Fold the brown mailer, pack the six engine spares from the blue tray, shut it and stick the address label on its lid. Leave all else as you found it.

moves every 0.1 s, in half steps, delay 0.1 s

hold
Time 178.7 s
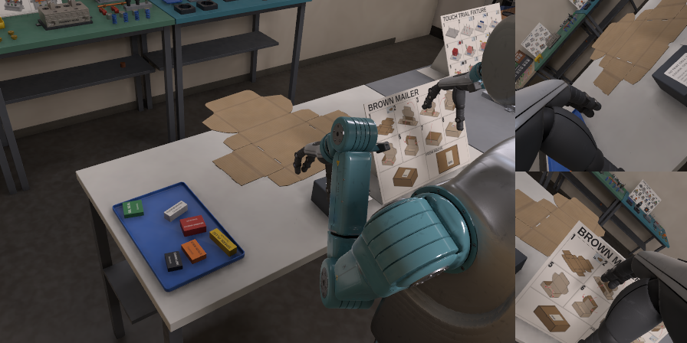C537 R627653520500600500453500588096t515488623i521606624m504606625e692647473 L540670463500600500547500412096t515512623i521394624m504394625e549677397

Le491500500
Le478498500
hold
hold
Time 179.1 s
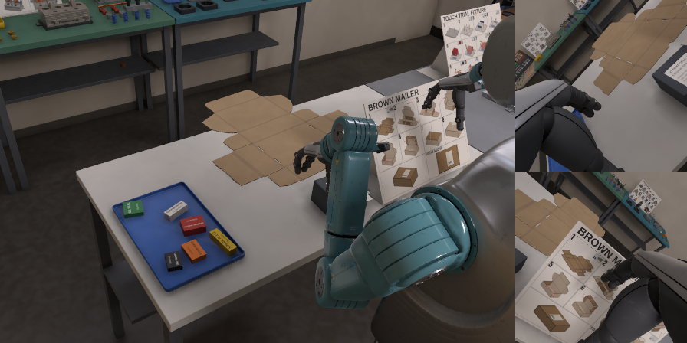C537 R627653520500600500453500588096t515488623i521606624m504606625e692647473 L540670463500600500547500412096t515512623i521394624m504394625e546677396

hold
B500501500
B501507501
B501518504
B502530507
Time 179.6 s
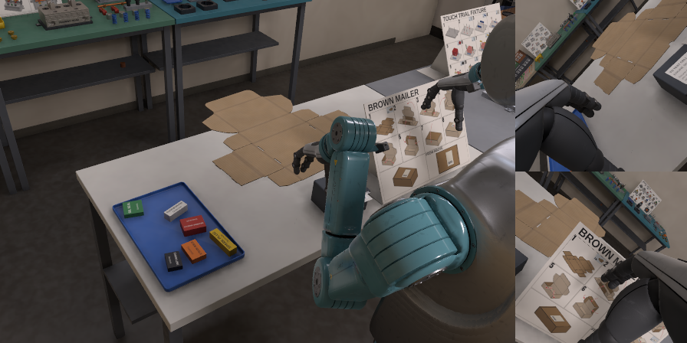C537 R623654519500600500452500588096t515488623i521606624m504606625e688647472 L537670462500600500547500412096t515512623i521394624m504394625e543677395

B503541509
B504550510
B504556511
B504560513
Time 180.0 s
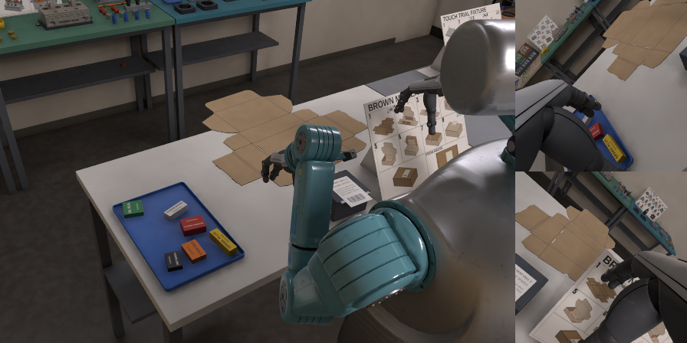C537 R603653511500600500450500587096t515488623i521606624m504606625e673647468 L518670452500600500550500413096t515512623i521394624m504394625e529677387

B504562514
B504562513
B504560512
B504555511
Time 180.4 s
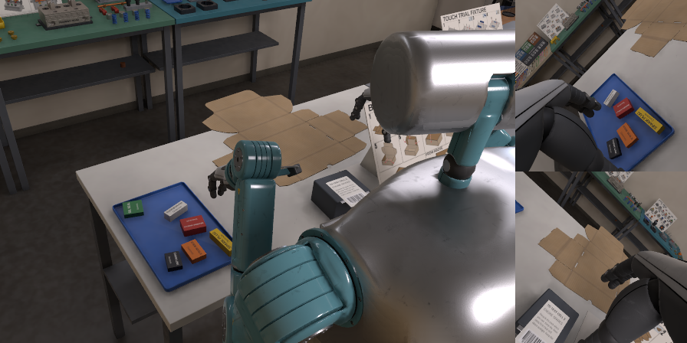C537 R568653498500600500446500584096t515488623i521606624m504606625e637647457 L486670435500600500554500416096t515512623i521394624m504394625e498677369

B504548510
B503539509
B502529507
B501517504
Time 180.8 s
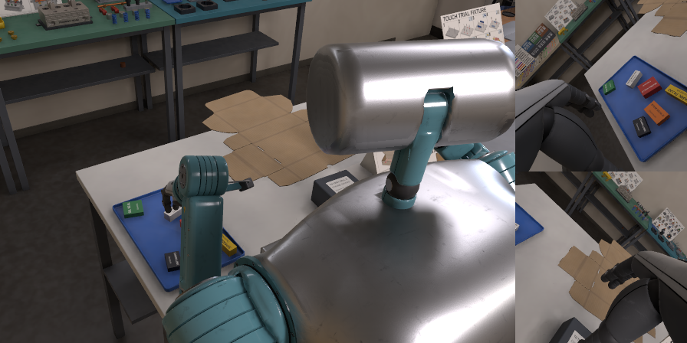C537 R548653489500600500444500583096t515488623i521606624m504606625e618647450 L467670424500600500556500417096t515512623i521394624m504394625e481677358

B500506501
B500502498
B500505495
B500511491
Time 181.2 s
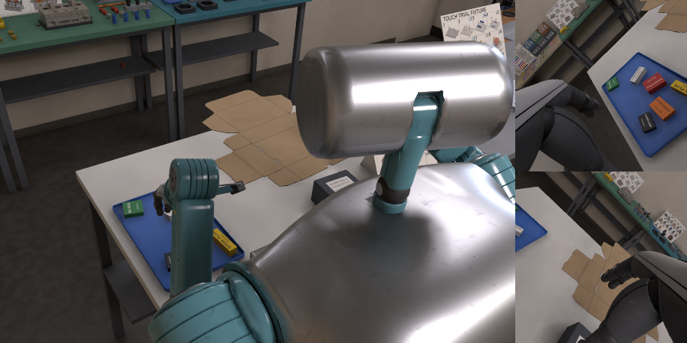C537 R547653488500600500444500583096t515488623i521606624m504606625e617647449 L467670423500600500556500417096t515512623i521394624m504394625e480677357

B500516488
B501520485
B501524483
B500527479
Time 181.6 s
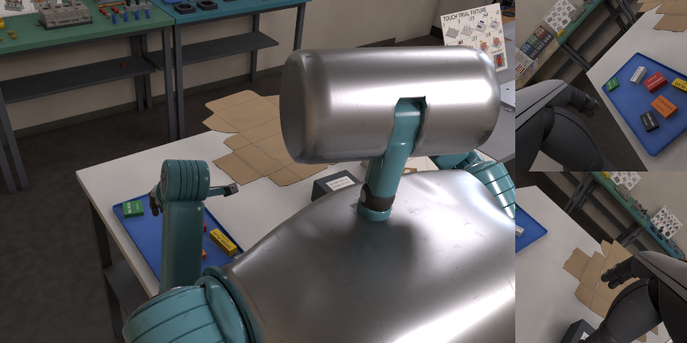C537 R546653483500600500448500585096t515488623i521606624m504606625e614647440 L463670422500600500552500414096t515512623i521394624m504394625e473677356

B500531476
B501535473
B501539470
B501542467
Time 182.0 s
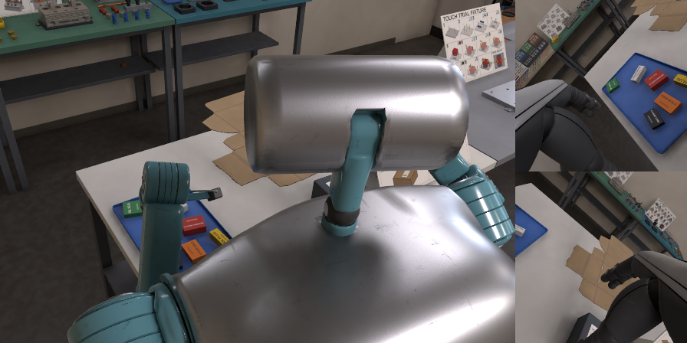C537 R545653476500600500454500589096t515488623i521606624m504606625e610647430 L458670420500600500546500411096t515512623i521394624m504394625e464677354

B502545465
B502548463
B502551460
B502554457
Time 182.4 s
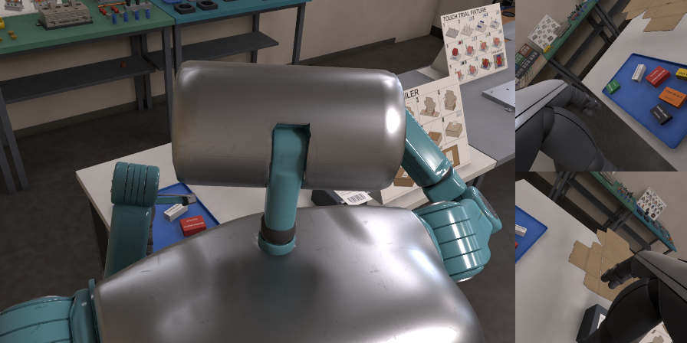C537 R541653463500600500466500594096t515488623i521606624m504606625e599647407 L447670419500600500534500406096t515512623i521394624m504394625e444677352

B502557455
B503560454
B503563452
B503564450
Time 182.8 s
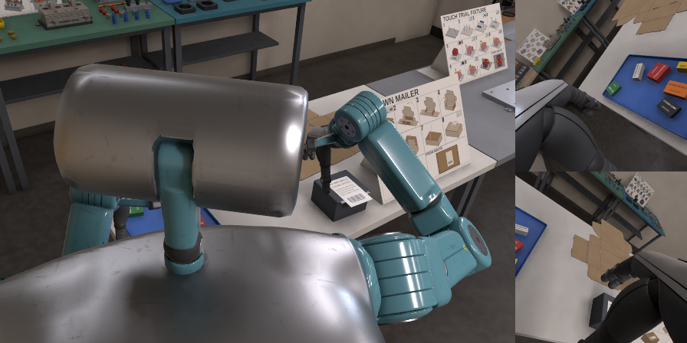C537 R536653451500600500478500598096t515488623i521606624m504606625e589647391 L438670419500600500522500402096t515512623i521394624m504394625e429677353

B503566448
B503568447
B503569446
B504571445
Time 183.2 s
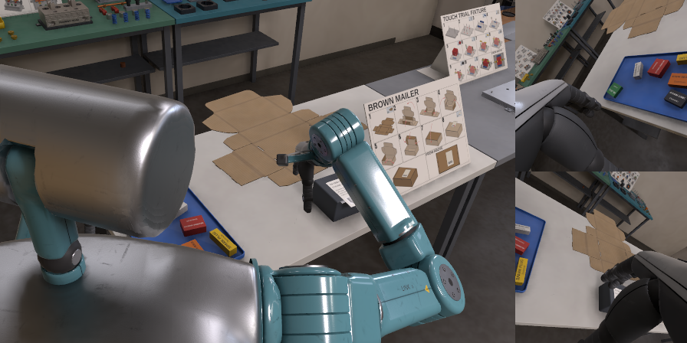C537 R527653436500600500494500600096t515488623i521606624m504606625e570647369 L425670421500600500506500400096t515512623i521394624m504394625e406677357

B504572444
B504572443
B504573443
B504574443
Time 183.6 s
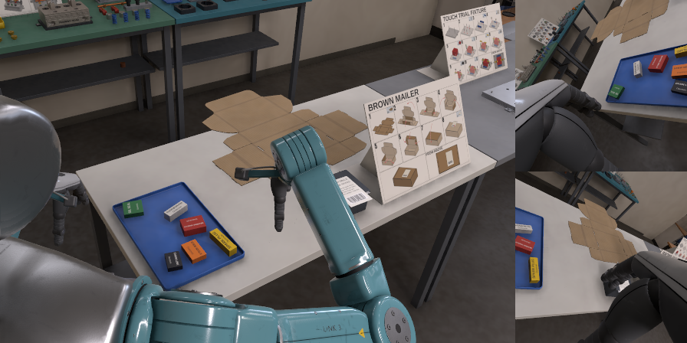C537 R514653420500600500514500599096t515488623i521606624m504606625e539647345 L410670426500600500486500401096t515512623i521394624m504394625e376677369

B504574443
B504573443
B504572443
B503572443
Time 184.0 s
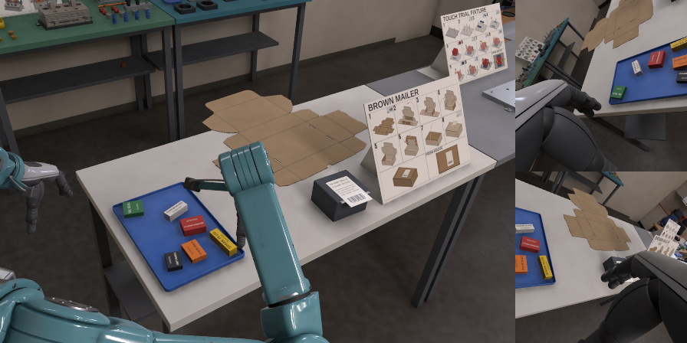C537 R499653409500600500531500595096t515488623i521606624m504606625e510647330 L398670433500600500468500405096t515512623i521394624m504394625e354677383

B503572444
B504571445
B504569447
B503567448
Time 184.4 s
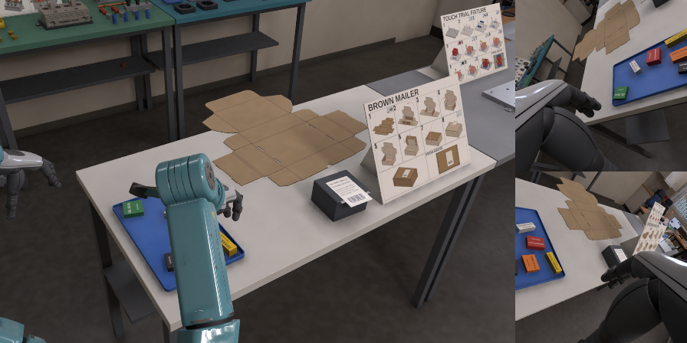C537 R483653401500600500547500588096t515488623i521606624m504606625e481647321 L388670442500600500453500412096t515512623i521394624m504394625e336677400

B503565449
B503564450
B503562452
B502559454
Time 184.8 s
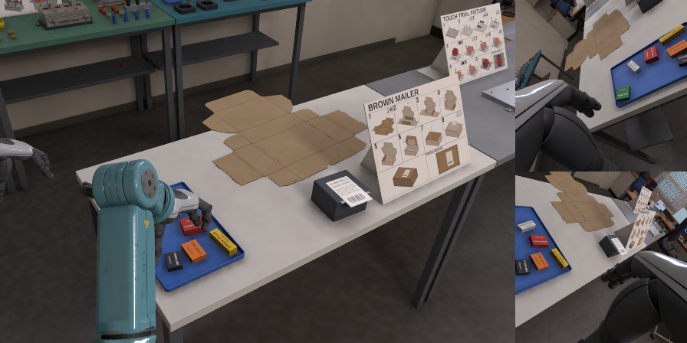C537 R467653396500600500560500580096t515488623i521606624m504606625e453647317 L380670451500600500440500420096t515512623i521394624m504394625e322677417

B502556456
B502553458
B502551460
B502548463
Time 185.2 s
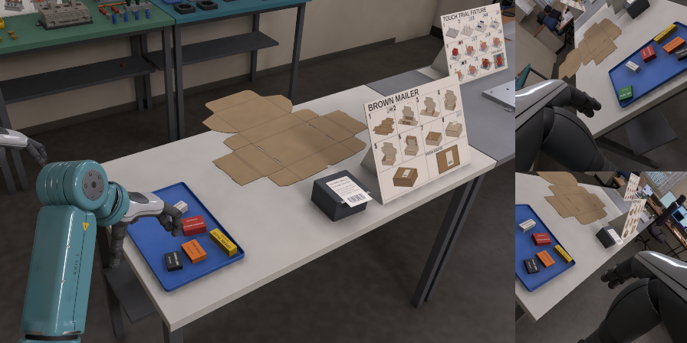C537 R454653393500600500570500571096t515488623i521606624m504606625e429647317 L374670460500600500430500429096t515512623i521394624m504394625e313677434

B502544466
B501540468
B501537471
B501534474
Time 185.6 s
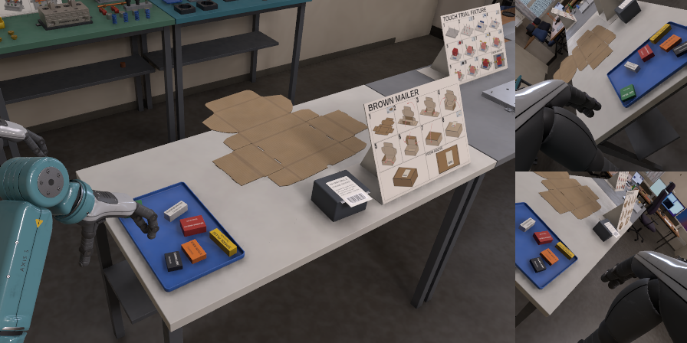C537 R443653393500600500577500564096t515488623i521606624m504606625e411647320 L371670467500600500423500436096t515512623i521394624m504394625e307677447

B500530477
B500526480
B500522483
B500518486
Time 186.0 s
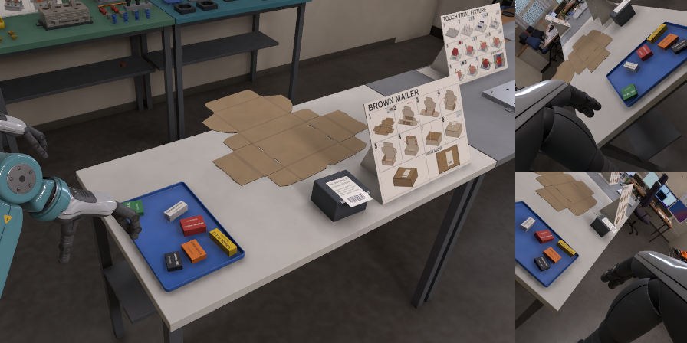C537 R437653393500600500581500559096t515488623i521606624m504606625e402647322 L369670471500600500419500441096t515512623i521394624m504394625e304677454

B500514489
B500509492
B500505496
B500502498
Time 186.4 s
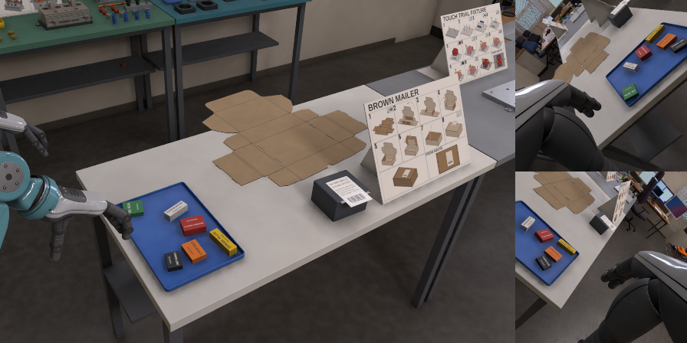C537 R434653393500600500583500557096t515488623i521606624m504606625e395647323 L368670473500600500417500444096t515512623i521394624m504394625e303677460

B500503497
B500507495
B500512491
B501517487
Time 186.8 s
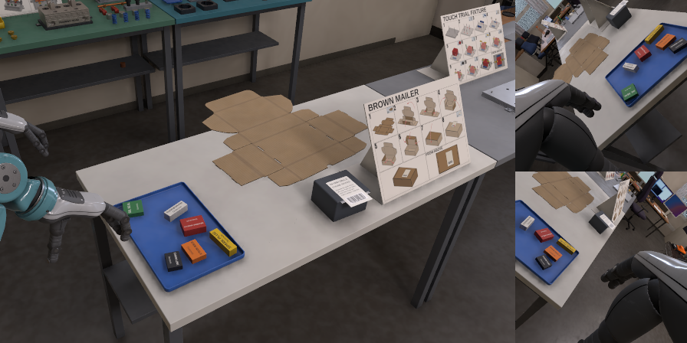C537 R433653393500600500583500556096t515488623i521606624m504606625e394647323 L368670474500600500417500445096t515512623i521394624m504394625e303677461

B501521484
B500525481
B500528477
B501532474
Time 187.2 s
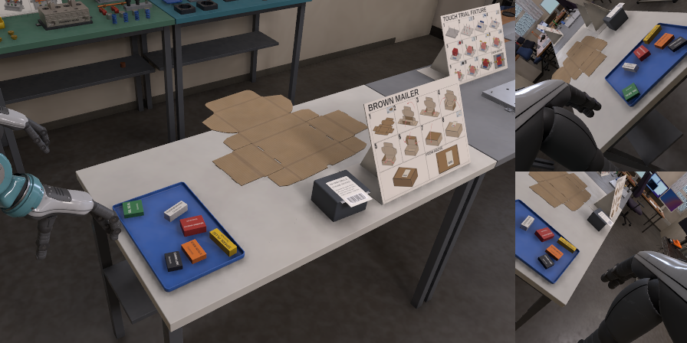C537 R426653394500600500587500550096t515488623i521606624m504606625e382647327 L367670479500600500413500450096t515512623i521394624m504394625e301677470

B501536472
B501540469
B501544465
B502547463
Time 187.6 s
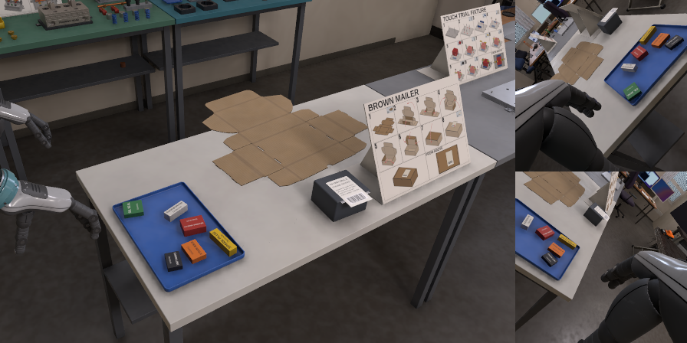C537 R416653396500600500591500541096t515488623i521606624m504606625e366647333 L366670486500600500409500459096t515512623i521394624m504394625e299677484

B502550461
B502553458
B502556455
B503559453
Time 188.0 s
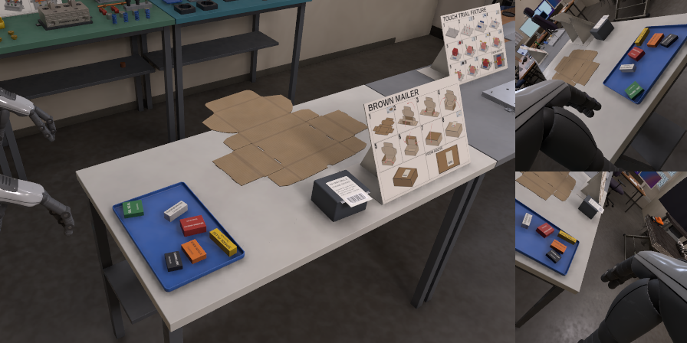C537 R404653400500600500596500529096t515488623i521606624m504606625e346647344 L365670496500600500404500471096t515512623i521394624m504394625e298677502

B503561452
B503563450
B503565448
B504567446
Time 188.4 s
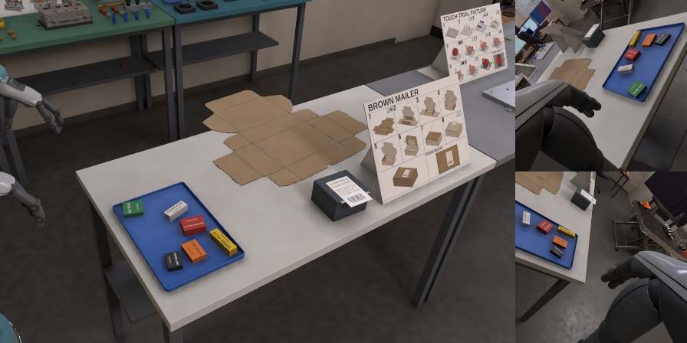C537 R389653407500600500599500514096t515488623i521606624m504606625e323647361 L366670507500600500401500486096t515512623i521394624m504394625e301677524

B504569445
B504571445
B503572444
B503572443
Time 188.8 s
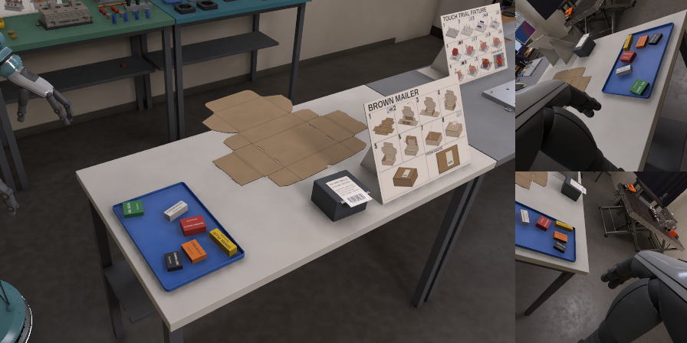C537 R377653416500600500600500499096t515488623i521606624m504606625e307647377 L369670519500600500400500501096t515512623i521394624m504394625e306677542

B504572442
B505573442
B504574442
B504574442
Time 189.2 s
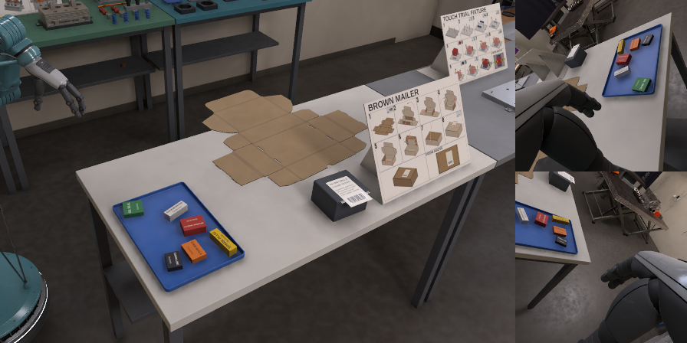C537 R362653430500600500598500479096t515488623i521606624m504606625e284647410 L375670533500600500402500521096t515512623i521394624m504394625e320677571

B504573442
B504572442
B504571443
B504570444
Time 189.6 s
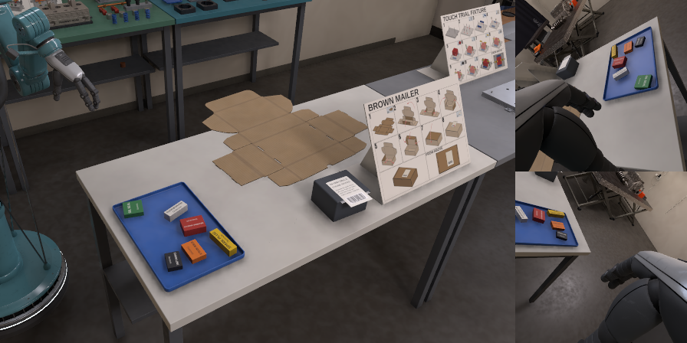C537 R352653443500600500593500464096t515488623i521606624m504606625e274647432 L382670542500600500407500537096t515512623i521394624m504394625e331677587

B503568446
B503567447
B503565448
B503563450
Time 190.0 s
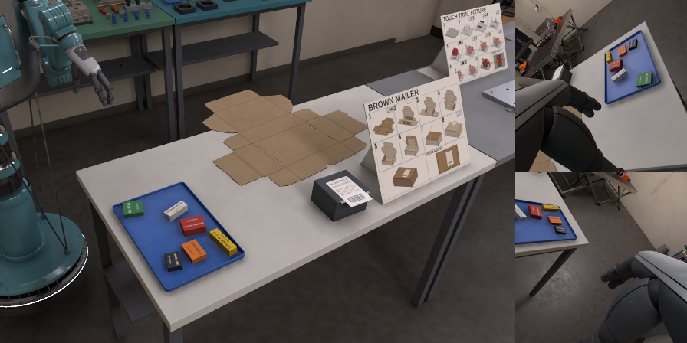C537 R345653459500600500586500448096t515488623i521606624m504606625e266647461 L390670552500600500414500552096t515512623i521394624m504394625e349677604

B503561452
B503559454
B502556456
B502553458
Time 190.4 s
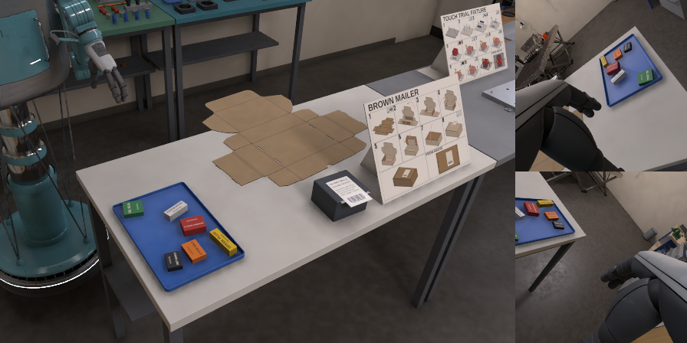C537 R341653474500600500577500436096t515488623i521606624m504606625e263647488 L399670559500600500423500564096t515512623i521394624m504394625e366677616

B502550460
B502546463
B501543466
B501540469
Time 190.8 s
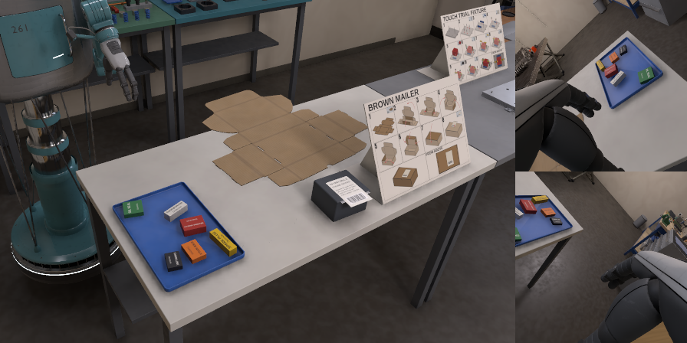C537 R339653487500600500568500427096t515488623i521606624m504606625e263647515 L408670563500600500432500574096t515512623i521394624m504394625e385677626

B501536471
B501532474
B500528478
B500524481
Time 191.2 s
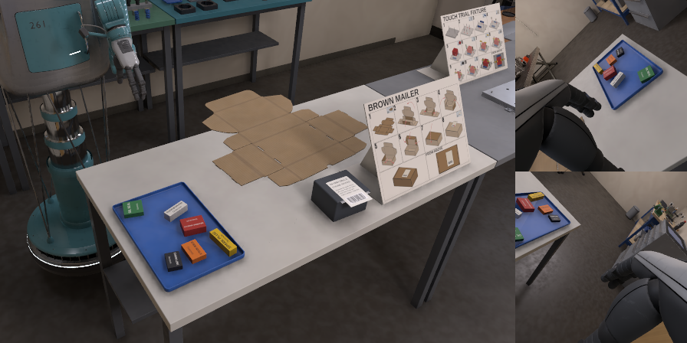C537 R338653494500600500562500422096t515488623i521606624m504606625e265647527 L413670566500600500438500578096t515512623i521394624m504394625e394677630

B500520484
B500515488
B500511491
B500507494
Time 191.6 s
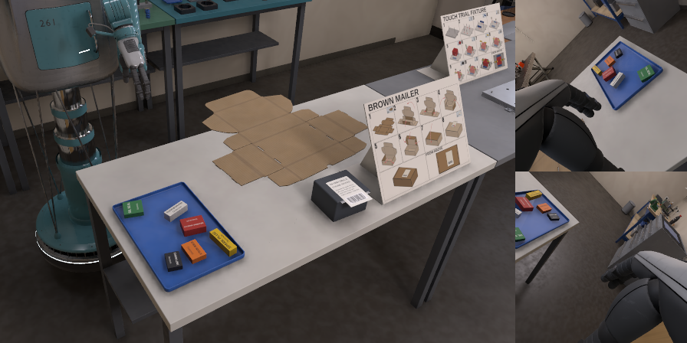C537 R338653499500600500559500419096t515488623i521606624m504606625e267647535 L416670567500600500441500581096t515512623i521394624m504394625e400677632

B500504498
B501505500
B501511501
B502519502
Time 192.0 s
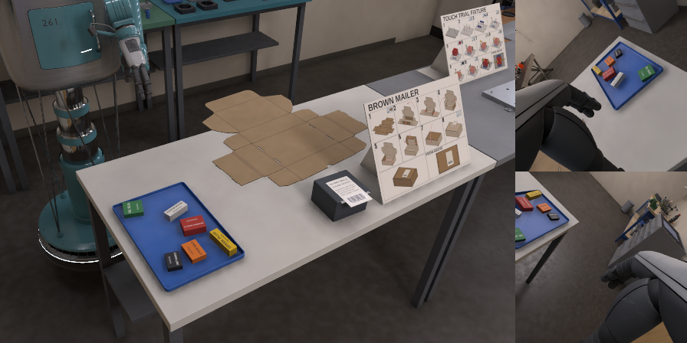C537 R339653500500600500558500419096t515488623i521606624m504606625e268647538 L418670567500600500442500581096t515512623i521394624m504394625e403677633

B503528503
B503537504
B503544504
B504550504
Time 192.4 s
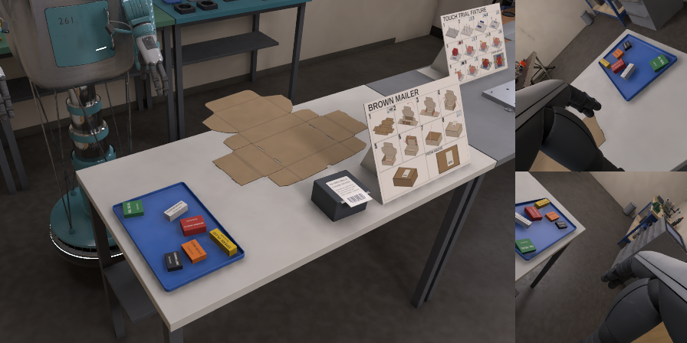C537 R355653509500600500559500419096t515488623i521606624m504606625e284647545 L433670577500600500441500581096t515512623i521394624m504394625e417677642

B505555505
B505560506
B506563507
B506566507
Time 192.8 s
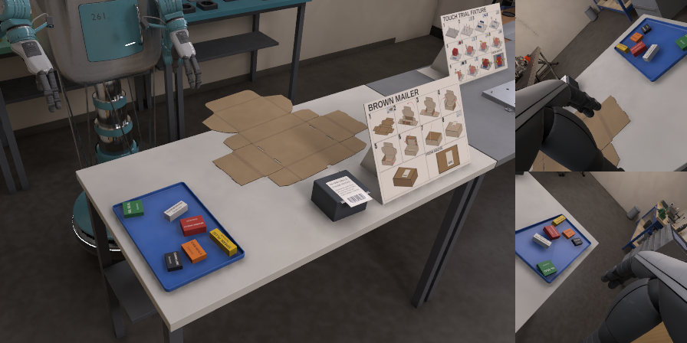C537 R380653523500600500561500420096t515488623i521606624m504606625e308647558 L457670592500600500440500580096t515512623i521394624m504394625e440677657

B506567506
B505568506
B505567507
B506565507
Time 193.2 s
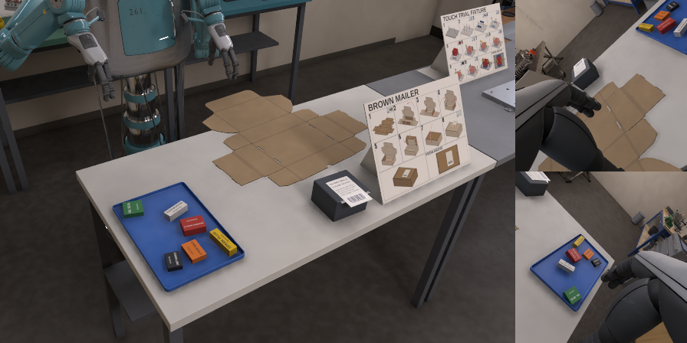C537 R409653539500600500562500422096t515488623i521606624m504606625e336647573 L484670610500600500438500578096t515512623i521394624m504394625e466677675

B506562506
B505559505
B504554505
B504548505
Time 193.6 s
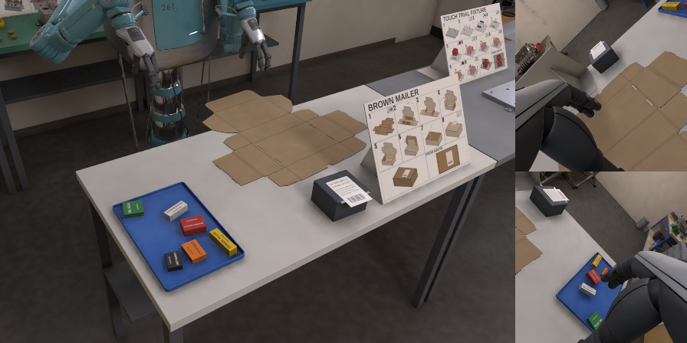C537 R431653553500600500563500423096t515488623i521606624m504606625e355647584 L505670625500600500437500577096t515512623i521394624m504394625e483677687

B504541504
B503534504
B502527503
B502519502
